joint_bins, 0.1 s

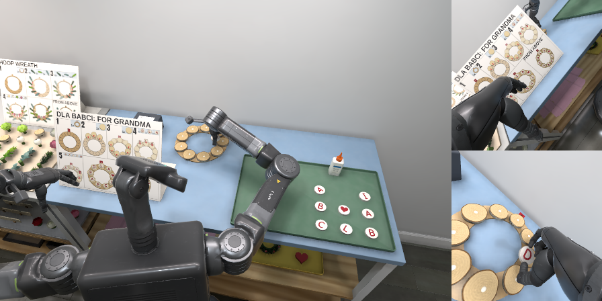R joints 106 41 -71 92 58 -89 57, 655 -215 44, -1 0 -100, 98 -19 -1, 21, tips 17 21 106, 17 71 108, 6 45 63, -10 42 56, -22 42 51. L joints 104 96 -40 130 120 -84 6, 340 309 146, 3 -3 -100, -79 61 -4, 96, tips 15 12 123, 21 -106 124, 4 -106 125, -13 -107 122, -28 -104 102. Torso joints 107. Base. Camera -246 -168 880, 70 -7 -71, -11 -99 -1

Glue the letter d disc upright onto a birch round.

130 112 126 105 125 133 126 16 128 128 128 128 128 128 128 128 128 128 128 128 128 128 128 128 128 128 128 128 128 128 255 128 128 128 128 128 128 128 128 128 128 128 128 128 128 128 128 128 128 128
